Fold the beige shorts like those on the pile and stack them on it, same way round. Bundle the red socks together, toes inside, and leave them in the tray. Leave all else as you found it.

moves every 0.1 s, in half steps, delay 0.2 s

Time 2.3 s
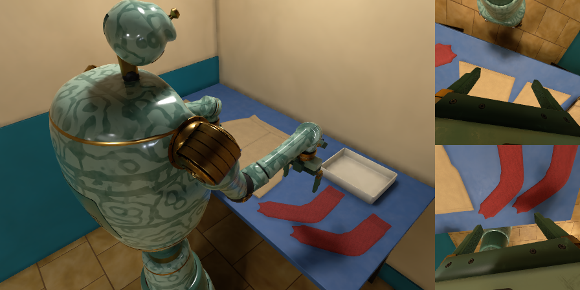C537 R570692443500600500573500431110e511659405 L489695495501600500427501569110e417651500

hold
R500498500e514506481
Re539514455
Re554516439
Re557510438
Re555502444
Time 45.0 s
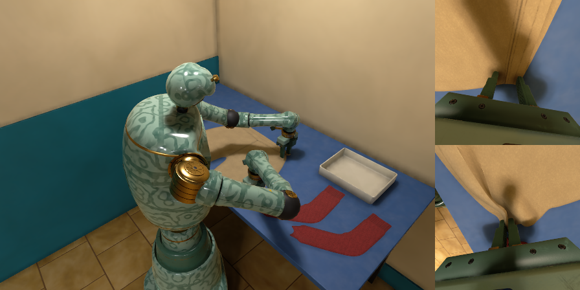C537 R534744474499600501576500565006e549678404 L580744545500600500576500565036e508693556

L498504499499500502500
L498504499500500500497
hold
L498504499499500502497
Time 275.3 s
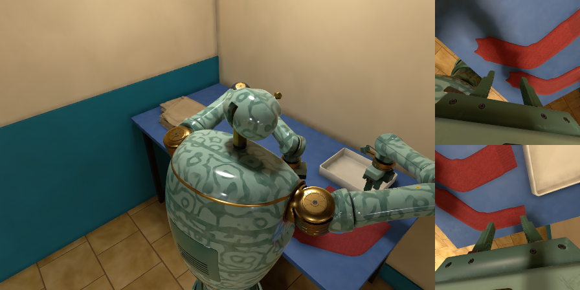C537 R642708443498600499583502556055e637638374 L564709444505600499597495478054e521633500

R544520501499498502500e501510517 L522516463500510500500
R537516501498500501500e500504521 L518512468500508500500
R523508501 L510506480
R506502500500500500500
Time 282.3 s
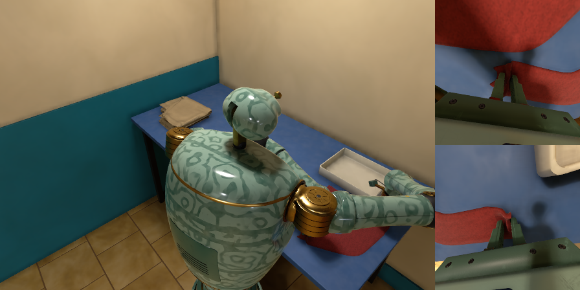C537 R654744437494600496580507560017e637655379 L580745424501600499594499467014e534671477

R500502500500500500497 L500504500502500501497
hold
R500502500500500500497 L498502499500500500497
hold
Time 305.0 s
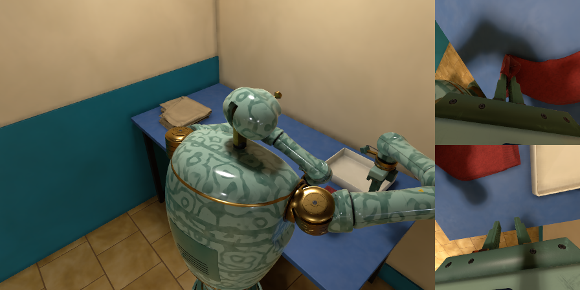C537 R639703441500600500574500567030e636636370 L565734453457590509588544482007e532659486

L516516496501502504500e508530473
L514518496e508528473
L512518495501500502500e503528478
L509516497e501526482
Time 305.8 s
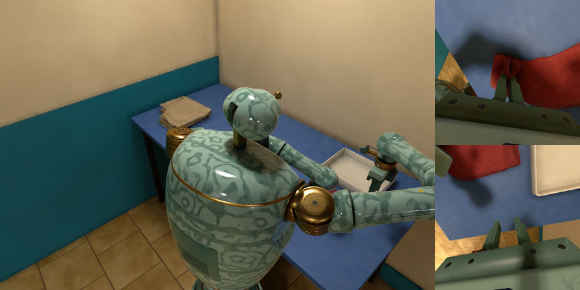C537 R639703441500600500574500567030e636636370 L570741452454588510586547482007e534670477

hold
hold
hold
L498498499500500500528
hold
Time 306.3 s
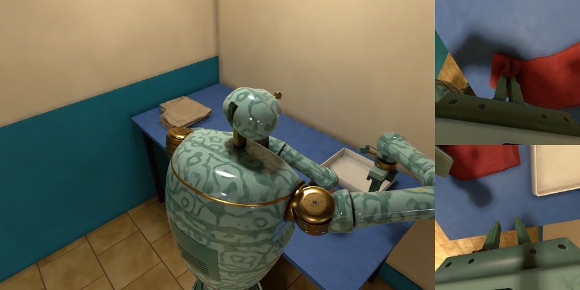C537 R639703441500600500574500567030e636636370 L570741452454588510586547482007e534670477

hold
hold
L502500501501500498500
L506498500499500496500
L509496497499500491500
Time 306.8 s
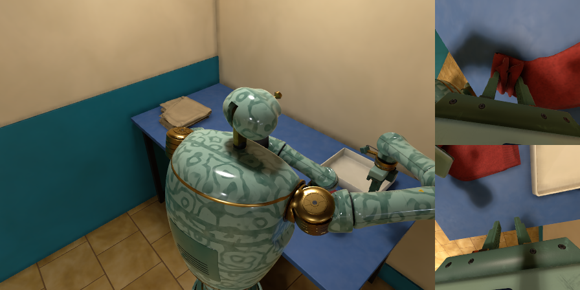C537 R639703441500600500574500567030e636636370 L571741452454588510586547482035e534670477

L512494495497500489500
L513494498496500486500
L513496498496500486500
L511496497496500484500
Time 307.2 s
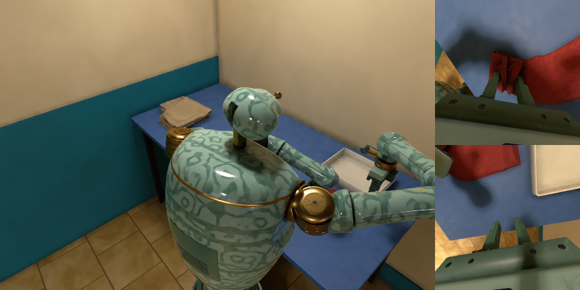C537 R639703441500600500574500567030e636636370 L573740451461592508590540481035e533670480

L511496497497500482500
L509492497497500482500
L507486498495498482500
L502480499496500480500
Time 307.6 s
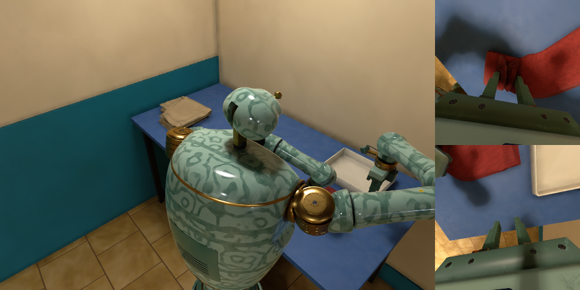C537 R639703441500600500574500567030e636636370 L576739451472596506594529480035e531669484

L496472501496500480500
L489468503497500482500
L484472504497500482500
L482482505495500482500
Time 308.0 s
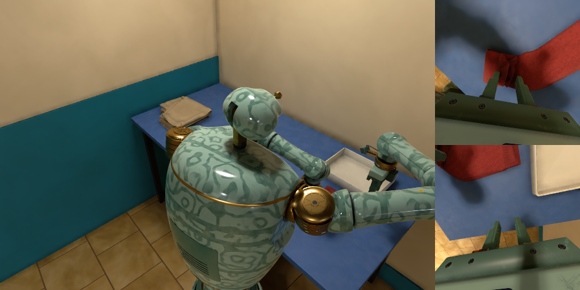C537 R639703441500600500574500567030e636636370 L575734451484599504597516479035e527668490

L478488504495500484500
L476490503496500486500
L476492503498500487500
L478496504498500487500
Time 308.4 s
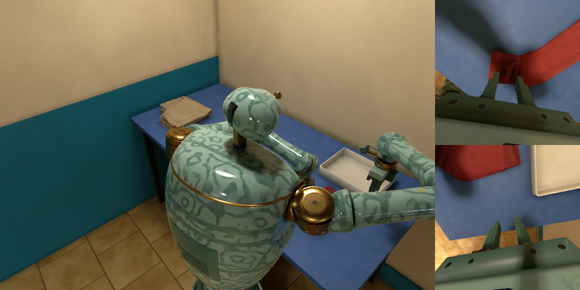C537 R639703441500600500574500567030e636636370 L571730452498600500598502479035e519667501

L478498504497500489500
L482498503498500493500
L489498503
hold
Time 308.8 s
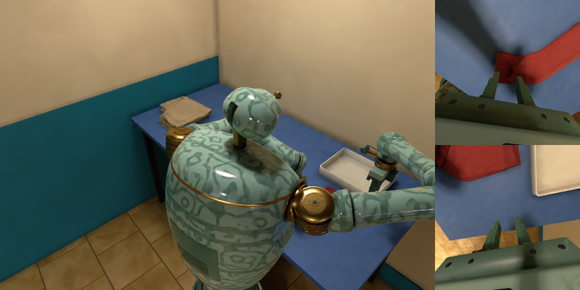C537 R639703441500600500574500567030e636636370 L567730453507600499598493479035e513668506

L498500499500500500500
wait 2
R485502500500506500514 L493492508500498500525
R471506499501512498500 L486482519500494500500
R458508500501514496500 L479476527501494498500
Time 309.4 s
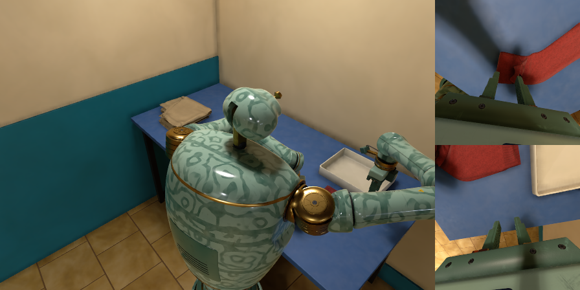C537 R639703441500600500575500567030e636636370 L566730453507600498598493479035e512668507

R452508500503516497500 L475474532501494498500
R450510499503518497500 L473472534500492500500
R446512500503522497500 L472470537500490500500
R441514503501524496500 L469468541500490500500
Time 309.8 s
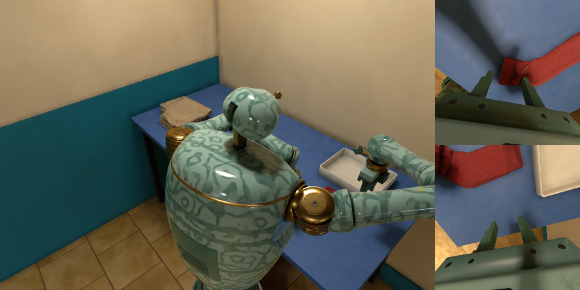C537 R632705441502600501580497559044e636635370 L562726458508600499598492483060e508665511

R436516503501524496500 L466468544500490500500
R434518505504524495500 L464468548500490500500
R432518504504526495500 L461468551500488500500
R431520506502526494500 L461468553500486500500
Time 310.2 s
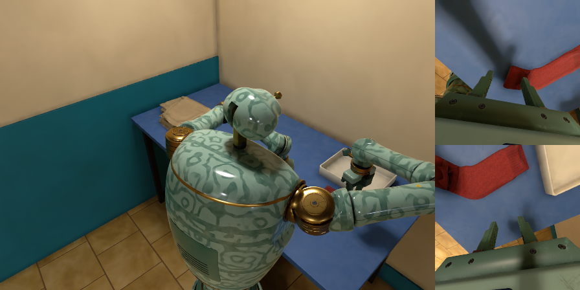C537 R618708442506600502590493543044e636634375 L555718468509600499599491491060e497658519

R428522509502524494500 L460470555500484500500
R428524509502522494500 L460470557500482500500
R428524509502522494500 L458470556499482502500
R430524510500524494500e473486588 L458472556499482502500
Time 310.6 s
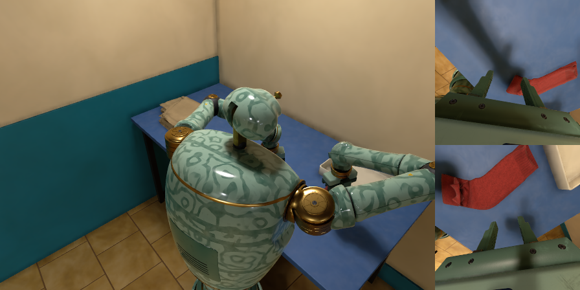C537 R604713443511599502596488526044e634631388 L547712479509600500600491502060e483652524

R429524512499524496500e466486590 L458472556500482500500
R431524514502522494500e463494587 L458474556502482501500
R431524512502522494500 L460474557502482501500
R436524512502520494500 L463478553499484502500
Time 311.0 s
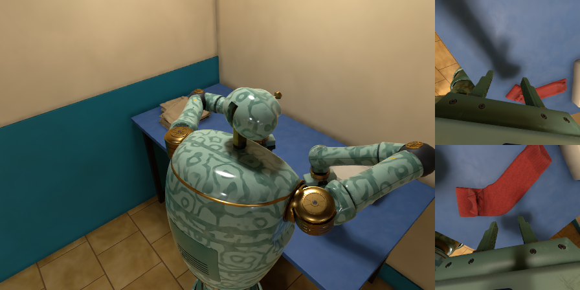C537 R591718446516599500598485511044e629629402 L540707489509600501599491513060e472649526

R440524513499520496500 L463480552499486502500
R443524514499518496500 L464482548500486500500
R448522513501518496500 L468482544500486500500
R453520511501516496500 L471484541502488501500
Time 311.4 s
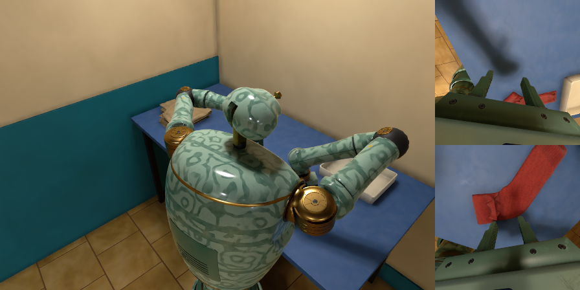C537 R576724449520598497598480495044e616631424 L531702502508600502596491526060e456646526

R457518510501514496500 L472488537502488501500
R461516511501512496500 L475490534500490500500
R467514511501510498500 L479490529500492500500
R479508506500506500500 L488494517
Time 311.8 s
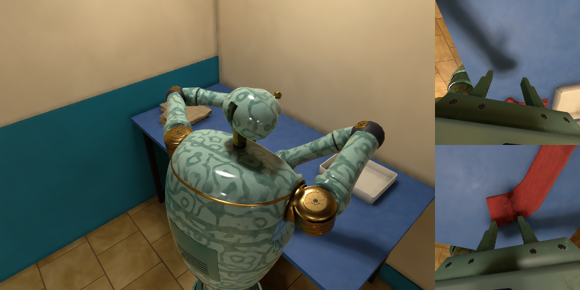C537 R566728451523597496596476484044e607633434 L525699511509600503593491535060e448645525

hold
R501500498
hold
L499498498500498500500
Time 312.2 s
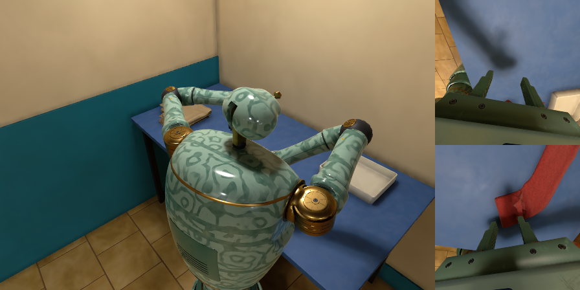C537 R563730453523597495595476480044e604634436 L523698514509600503592491537060e446645524

R500508500
R502518501
R503528503502500501500 L500500500
R501532502501500502500
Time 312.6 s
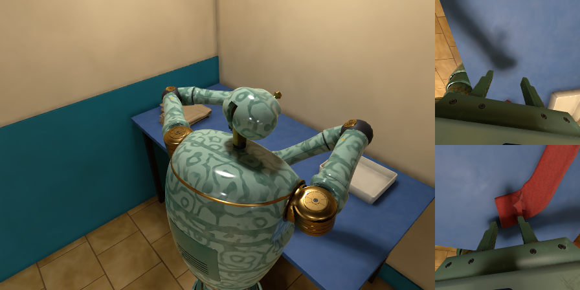C537 R563731453523597495595476480044e604635436 L523698514508600503592491538060e446644524

R502534501501500502500
R502534499
R502530499
R502524499
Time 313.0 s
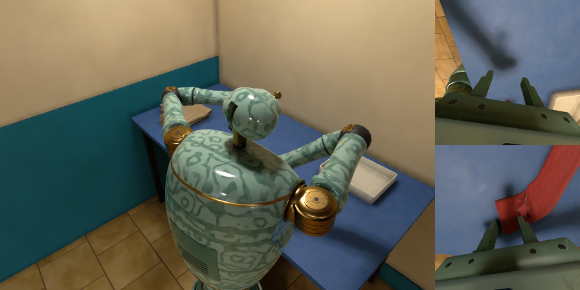C537 R564738453522597495595477480044e605641437 L523698514508600503592491538060e446645524

hold
hold
R500500500
hold
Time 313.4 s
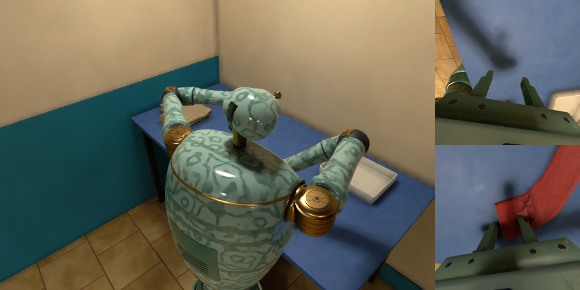C537 R564742453522597495595477480044e605644437 L523698514508600503592491538060e446645524

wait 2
R500500500
R500502500
R501504498
hold
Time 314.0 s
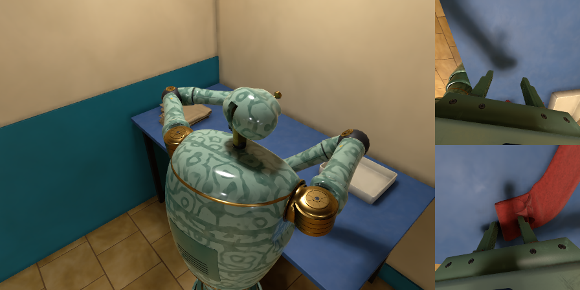C537 R564742453522597496595477480044e605644437 L523698514508600503592491538060e446645524

R501502498
R500502500
R500502500
hold
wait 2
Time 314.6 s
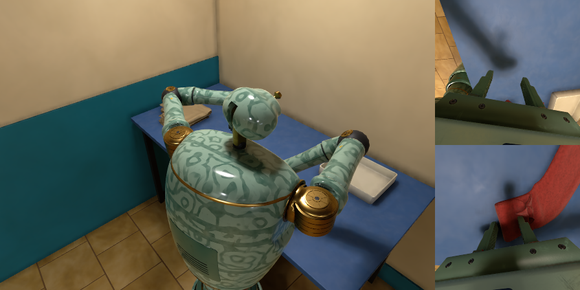C537 R564743453522597496595478480043e605645437 L523698514508600503592491538060e446645524

R500502500500500500497
R502502499
R502502499500500500497
hold
R502500499500500500497
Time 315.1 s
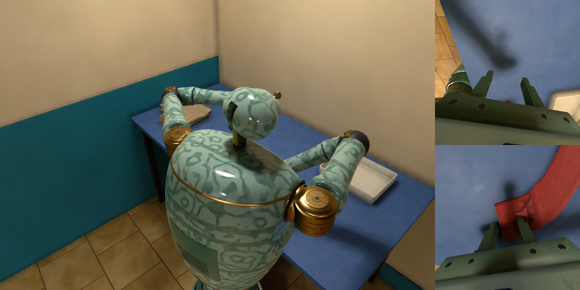C537 R564743453522597496595478480037e605645437 L523698514508600503592491538060e446645524

R504500499
R502500499500500500497
R502502499501502498500
R502502499501500498497
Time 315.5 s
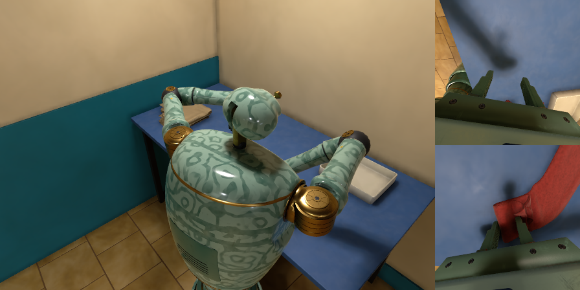C537 R565743453522597496595478480032e606645437 L523698514508600503592491538060e446645524

R502500499499500498500
R505500497499500498497
R504502499499500496500
R502502499499500496497
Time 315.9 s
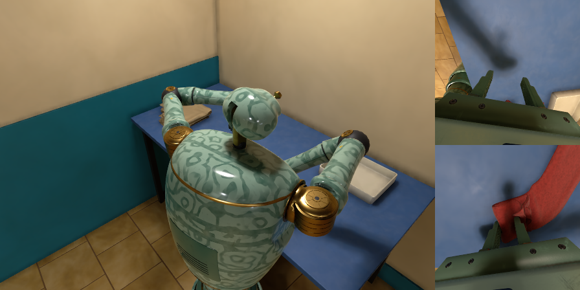C537 R566743453524597495595476480026e605644437 L523698514508600503592491538060e446645524

R502502499500500494500
R502502499498500493497
R502502499498500493500
R502502499498500493497
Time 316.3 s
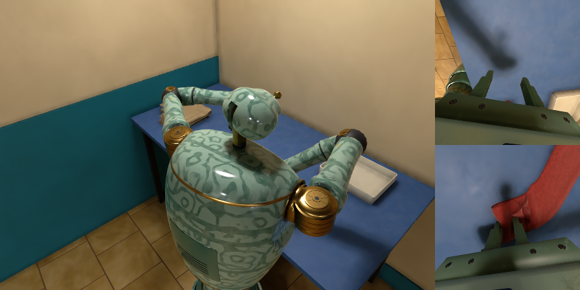C537 R566743453527596495594472480021e604644438 L523698514508600503592491538060e446645524

R504502499499500491500
R504502499499500491497
R505502497499500489500
R503500497499500491497
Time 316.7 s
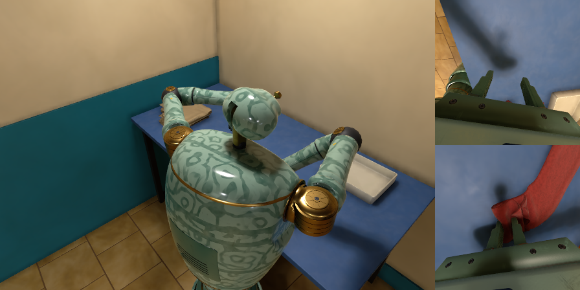C537 R567743453533594493592466480016e599643441 L522698514508600503592491538060e446645524

R502502499
R500502500500500500497
R500502500500500500500
R501500498500500500497
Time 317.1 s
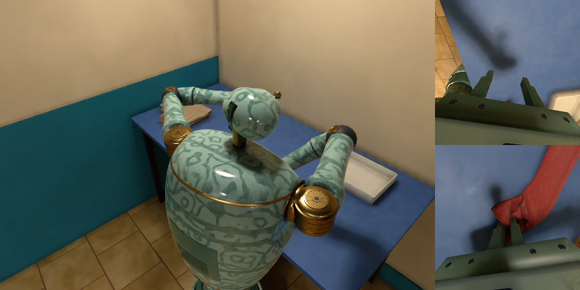C537 R567743453537593493591462481011e597643442 L523698514508600503592491538060e446645524

hold
hold
R498502499
R498502499500500500497
hold
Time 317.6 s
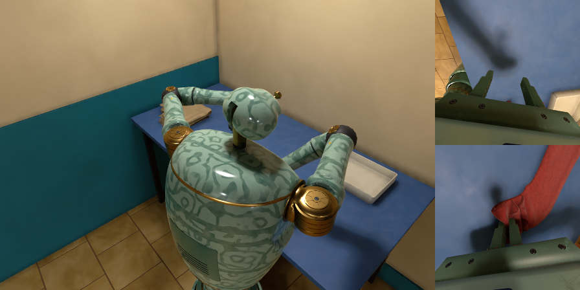C537 R567743453537593493591462480009e597643442 L523698514508600503592491538060e446645524

hold
hold
R498498499499500502497
R502488501495498503500
R504478499489496503500
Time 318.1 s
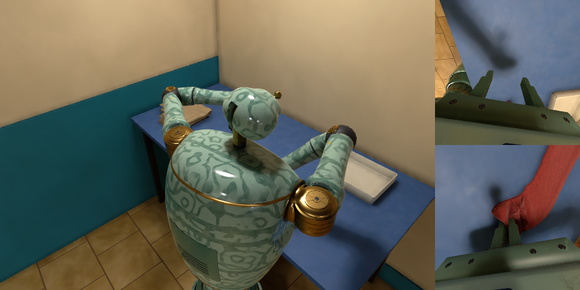C537 R567743453537592493590462480007e597643442 L523698514508600503592491538060e446645524

R506472500486494504500
R508470502486494504500
R511470504486492506500
R516472503487490509500
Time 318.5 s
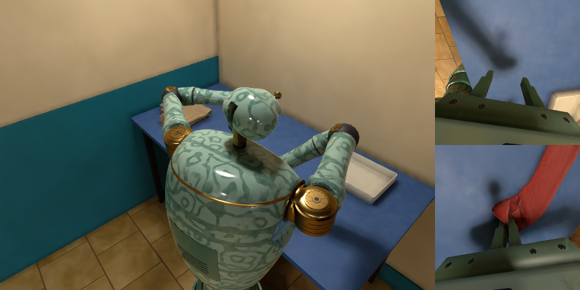C537 R568739453535593487592463486007e599639441 L523698514508600503592491538060e446645524

R520474504488488513500
R524476505489486515500
R526478504490486518500
R528482504490486518500
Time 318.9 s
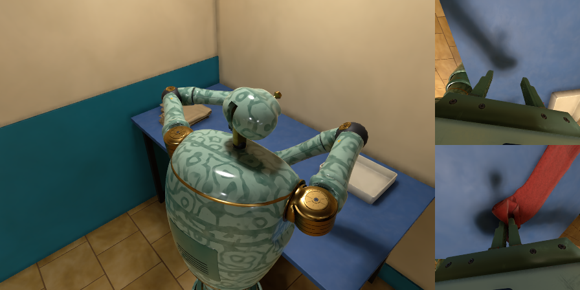C537 R572733454530594481595469497007e606637436 L523698514508600503592491538060e446645524

R528486504492484520500
R527486506494484521500
R528488504495484524500
R528490504495484524500
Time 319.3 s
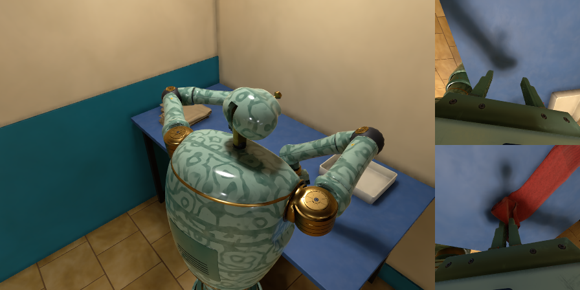C537 R577729455518596477598483509007e615638427 L523698514508600503592491538060e446645524

R530494505493484523500
R529498507495484524500
R529500507494484525500
R530502505494484525500
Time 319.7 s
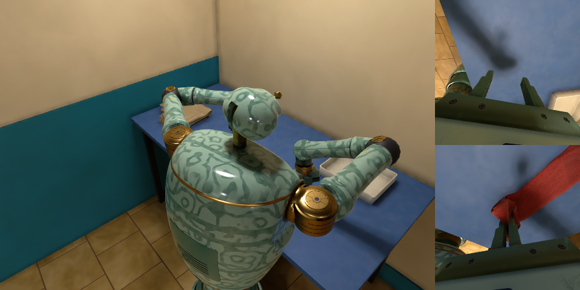C537 R583728456507597475598498519007e621641421 L523698514508600503592491538060e446645524

R528502504496484526500
R526502504497486524500
R525502506497488524500
R524504505497488524500
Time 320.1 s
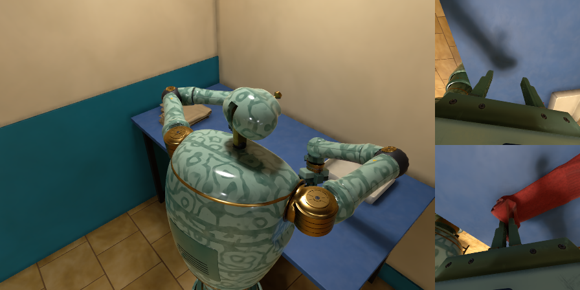C537 R590728457490595471593519531007e626648414 L523698514508600503592491538060e446645524

R522508505499488525500
R520510504499488523500
R518512501497490522500
R516514503498490520500
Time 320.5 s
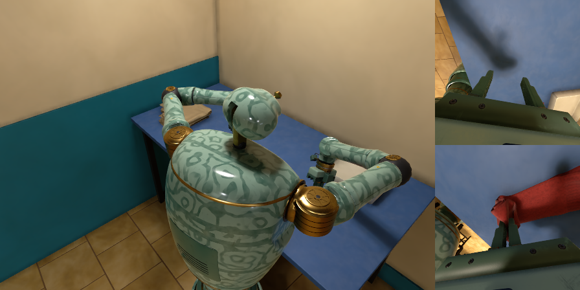C537 R594729458478592468586534538006e628652412 L523698514508600503592491538060e446645524

R513516504500492519500
R512516502502494520500
R510516501505494518500
R508518500505496516500
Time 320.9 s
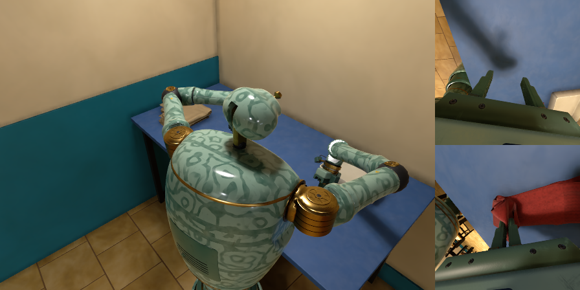C537 R598732459466588465577547543006e627658412 L523698514508600503592491538060e446645524

R504518499504496514500
R504516499503496511500
R502508501502498507500
hold
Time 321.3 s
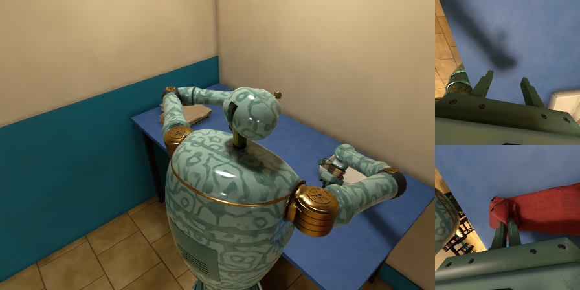C537 R600736459457584467569555547006e627663411 L523698514508600503592491538060e446645524

hold
R501498498500500500523
R502500501
R501502502502500499500
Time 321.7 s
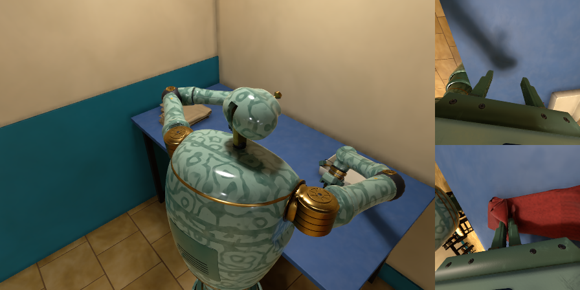C537 R600737460455583467567556548006e627665411 L523698514508600503592491538060e446645524

R501504502503500497500
R504502501
R502502501
R501498502501500498500
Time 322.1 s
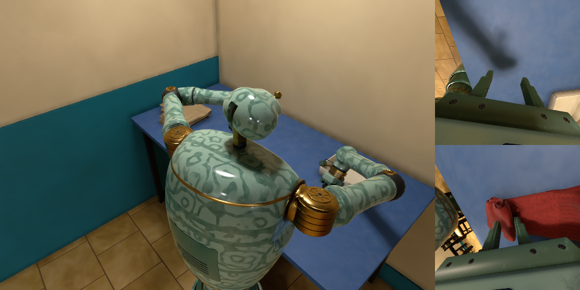C537 R600737460455583468568555549029e627665411 L523698514508600503592491538060e446645524

R508490507504500495500
R515482513507500492500
R517476514507500490500
R513474512508500488500
